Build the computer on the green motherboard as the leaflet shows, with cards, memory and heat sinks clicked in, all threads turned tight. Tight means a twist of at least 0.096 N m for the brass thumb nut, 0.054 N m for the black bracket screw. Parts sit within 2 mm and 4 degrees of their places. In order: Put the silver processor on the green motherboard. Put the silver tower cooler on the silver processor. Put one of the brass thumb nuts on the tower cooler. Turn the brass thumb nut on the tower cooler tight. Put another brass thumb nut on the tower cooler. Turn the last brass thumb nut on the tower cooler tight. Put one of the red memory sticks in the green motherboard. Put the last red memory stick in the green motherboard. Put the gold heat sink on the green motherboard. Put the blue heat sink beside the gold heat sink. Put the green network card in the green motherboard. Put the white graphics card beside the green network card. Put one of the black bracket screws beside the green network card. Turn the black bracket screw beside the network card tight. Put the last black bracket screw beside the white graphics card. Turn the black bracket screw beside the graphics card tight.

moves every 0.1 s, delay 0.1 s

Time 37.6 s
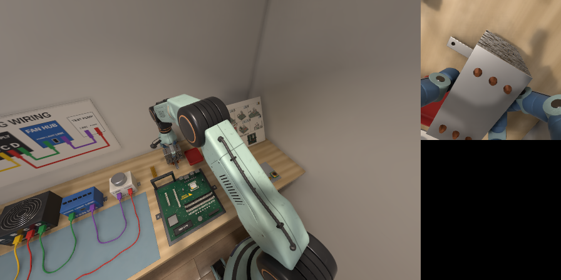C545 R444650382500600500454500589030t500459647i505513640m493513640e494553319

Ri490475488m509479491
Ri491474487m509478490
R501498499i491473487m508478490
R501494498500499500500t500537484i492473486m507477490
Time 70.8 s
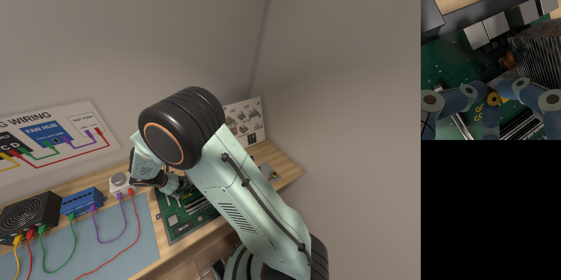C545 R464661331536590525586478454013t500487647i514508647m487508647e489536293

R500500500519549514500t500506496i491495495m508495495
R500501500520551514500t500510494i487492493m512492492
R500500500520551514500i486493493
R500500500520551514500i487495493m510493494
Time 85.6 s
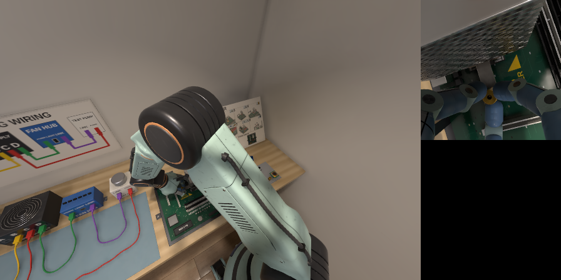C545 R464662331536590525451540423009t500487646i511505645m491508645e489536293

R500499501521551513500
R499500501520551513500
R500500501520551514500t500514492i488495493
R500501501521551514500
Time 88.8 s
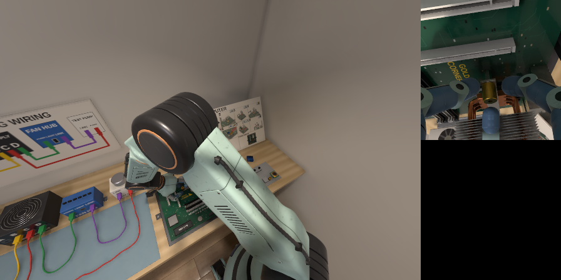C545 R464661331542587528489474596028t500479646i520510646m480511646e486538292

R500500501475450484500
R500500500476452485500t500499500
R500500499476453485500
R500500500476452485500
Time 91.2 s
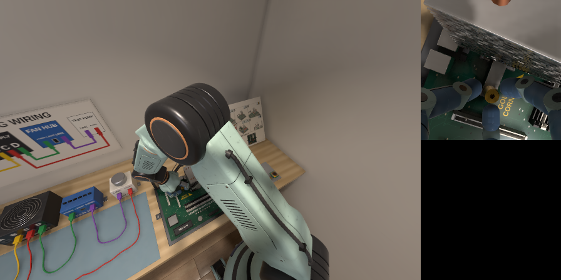C545 R464661331532593517537504407021t500482646i516509646m484510647e490535294

Rt500504500i496498500m504497500
Rt500504500i496498500m505498500
Rt500504500i500501500m504498500
R500500500500501501500t500503498i495497497m505497497
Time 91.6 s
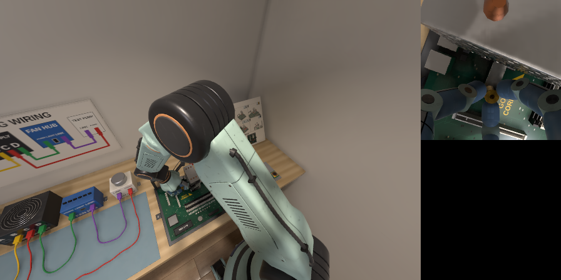C545 R464661331530594516537504407012t500487647i513507647m488507647e492534295

R500501500501506501500t500510494i485491491m515491490
R500501500503511502500t500517490i477486484m522487483
R500500500504513502500t500518490i476487484m523487483
R500500500505514502500
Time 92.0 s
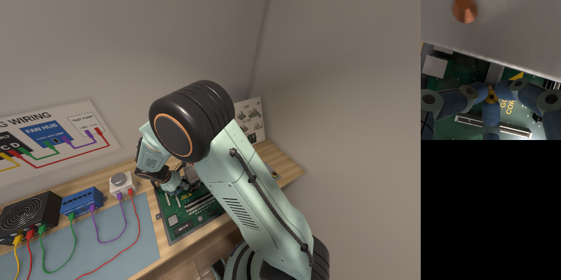C545 R464661331530594516524509403008t500488645i512506645m491506645e492534295

R500500500505514502500t500518490i476488484m522486484
R500500500504514503500t500518489i476488483
R500499500504514503500m520485484
R500499500505514502500t500517490i476489484m519484485
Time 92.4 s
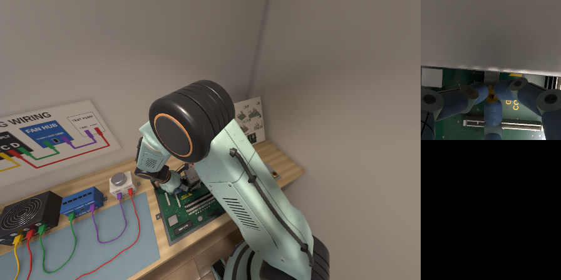C545 R464661331530594516505515401008t500488645i512505645m492507645e492534295

R500499500505514502500
R500499500504513502500t500520488i472488481m520481482
R501499500504513502500t500522485i469487477m522479479
R501499500505514502500t500525483i466487473m524478476
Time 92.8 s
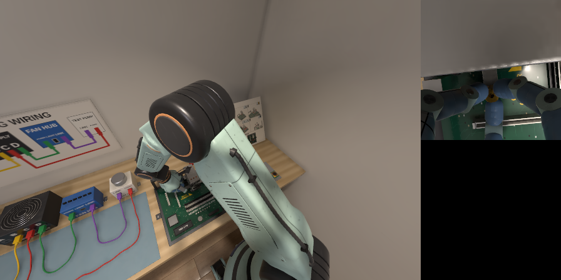C545 R464661331530594516485521403008t500488645i513504646m493508645e492534295

R501499500505514502500m524477476
R501499499504513502500
R501499499504514502500
R501499499504513502500t501524484i465488474m522476477
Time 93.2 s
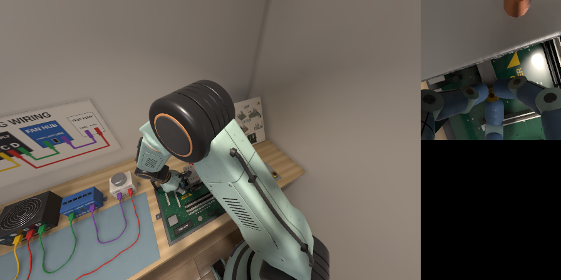C545 R464661331529594516462527411007t500489645i514503645m494508644e492534295

R501499499503508501500
Rt501524483i464490473
hold
hold
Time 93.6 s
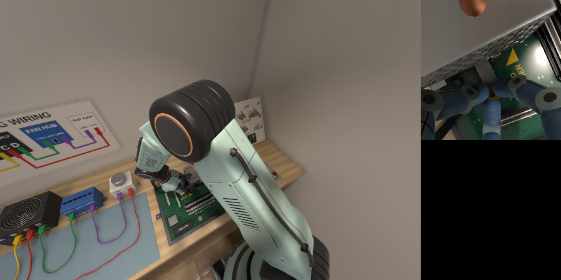C545 R464661332529594516456528415006t500489645i514503646m493505644e492534295

R501500498501500497500t501512494i480492489m513489491
R500502498502500496500t500495503i500499500m501500499
R500503500t500493503i505503502m500503499
R501503501499496498500t500491502i507505502m498504499
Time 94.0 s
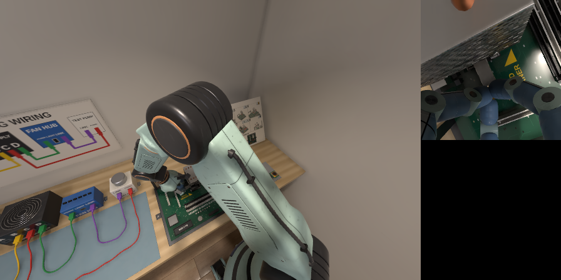C545 R464660331533593518457531416004t500492643i512500644m491504645e491534294

R501503501492478494500m498503500
R500502500485457490500
R499500499481447487500t500497501m499502500
R500500499482450487500t500499500
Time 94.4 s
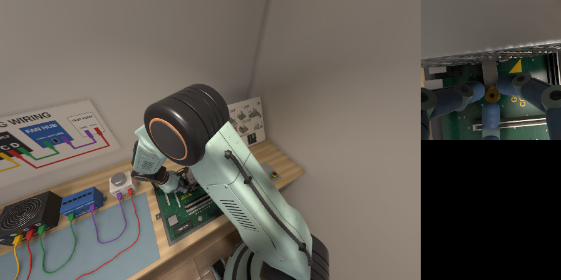C545 R464661331535592518499520402015t500484645i518505646m489507644e490535294

R499500500489468492500t500500501i500501500m498501500
Rt500499501i500503501m496501502
R500500500t500498501i499504501m495502502
R501500500500500500500t500497501
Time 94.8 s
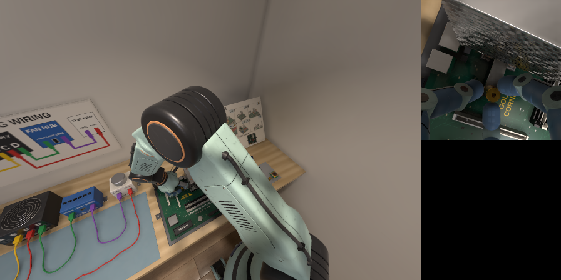C545 R463661331536591520537505407019t500483646i518507646m486508645e489536294

Ri500502500
R500500500
Rt500504500i495498500m503498501
R501500500498500504500i495498500
R502500501496500507500t500505500m504497500
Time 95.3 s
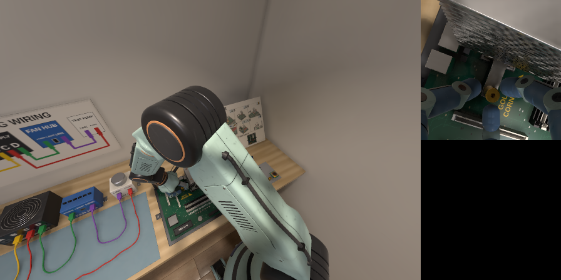C545 R464661331536591520537505407021t500481646i517509647m484510646e489536294

R502500501497500506500t500504500m505497500
Rt500504500i500501500m505497500
Rt500504498i494497497m506497497
Rt500513493i482490489m517490488
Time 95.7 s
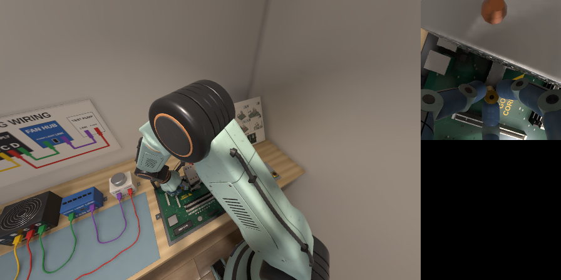C545 R464661331530594516537504407012t500487647i513508647m488507647e492534295

Rt500520487i472484479m525485479
R500499500500501500500t500518489i475486482m522487483
R500499500502506501500t500517490i476487483m521488485
R500499500504511501500t500519488i473485479m523487482
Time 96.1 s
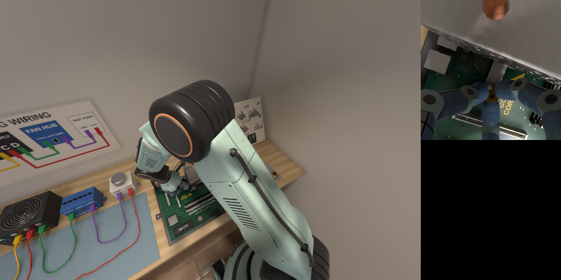C545 R464661331530594516533505406007t500489645i512506646m491505645e492534295

R500499500504513502500t500521486i470484476m526485479
R500499500504514502500t500524484i467483473m528483476
R501499500505514502500i466484472
R501499500505514502500m527482476
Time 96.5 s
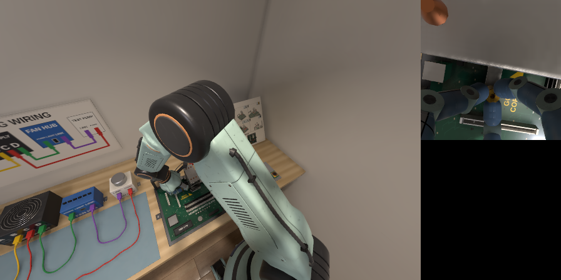C545 R464661331530594516516511402007t500489645i513504646m492507645e492534295

R501499499504514502500i465486472m526481476
R501499499504514502500
R500499499505514502500
R500499499505514502500i464489473m525479476
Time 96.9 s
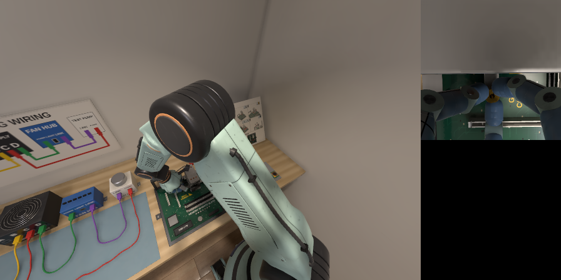C545 R464661331530594516493519402008t500489645i514501645m493508645e492534295

R500499499505514502500
R500499499505514502500t501524484i463492473m524477476
R500499499505514501500t501524484m523475476
R500499499505514501500t501524484i462492472
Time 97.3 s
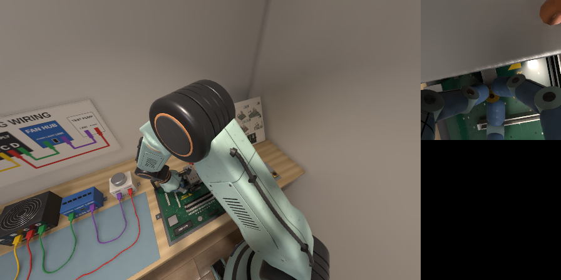C545 R464661331530594516472524407008t500489645i514502645m494510645e492534295

R500499499505514502500
R500499499504513502500t501524484m521474477
R500499499503508501500
Rt501524484m520473477
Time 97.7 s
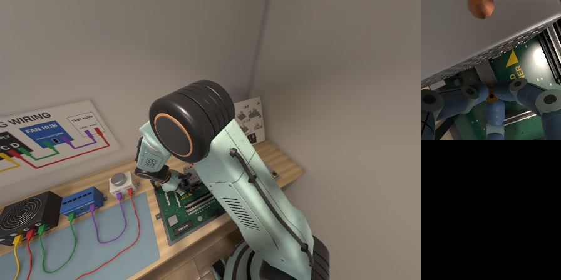C545 R464661331530594516457528414007t500489645i512506646m494509645e492534295

R500500499t501524484
Rt501524484m520473477
Rt501525484i466487473m520473477
Rt501525483m520473477
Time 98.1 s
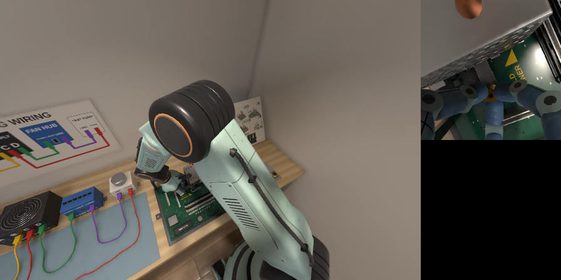C545 R464661331530594516456528415007t500488645i510507645m493508645e492534295

Rt501520488i474488481m519480482
R500500500501501498500t500507497i490496495m506493496
R499500500502501497500t500499500i501501500m499501500
Rt500497500i502502500m497502500
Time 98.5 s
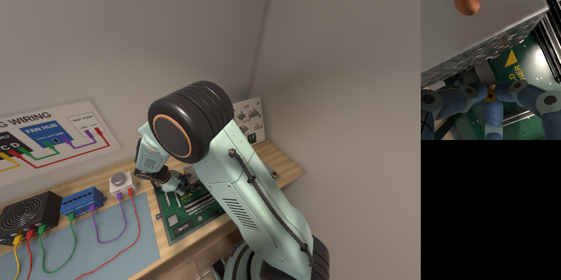C545 R464661331531593517457530415008t500487646i511507646m493508645e492534295

R500500500499496498500t500496499i503503499m495502500
R500500500493478494500
R499500500486458490500i502501500m497501500
R499500499482448487500t500499501i502501501m496501501
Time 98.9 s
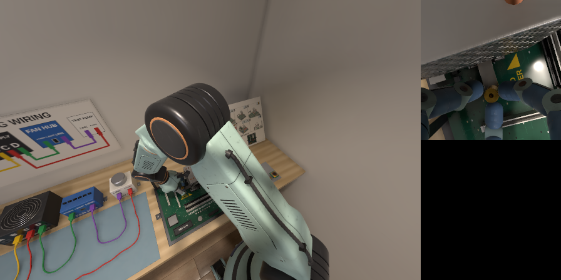C545 R464661331534592518478526406017t500483645i514509645m489510645e491535294

R500500499482449487500t500498501i502501501m495500501
R500500500489468492500m496500501
R500500500496488497500i502500501m497500501
R500500500m498500501
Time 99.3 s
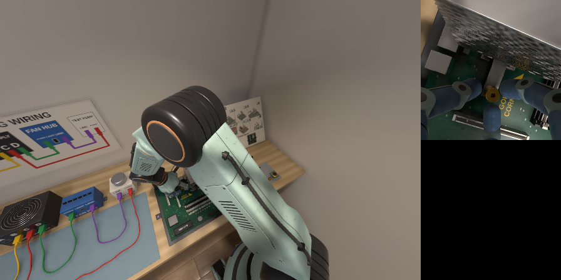C545 R464661331536591520537505407022t500481646i516510646m485510646e489536294

hold
Rt500504500i496498500m503497500
R501500500498501504500
R502499501496500507500t500504500i495497500m504498500
R502499501497500505500t500504500i496497500m504498500
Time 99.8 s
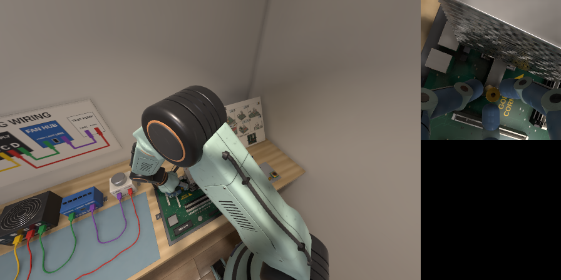C545 R464661331533593518536505407016t500484646i514508647m486508646e492535295

R501500500499500502500t500504500i500500499m504498500
Rt500504500i501501499m504498500
Rt500504498i491495496m507496497
Rt500512493i480488489m516490489
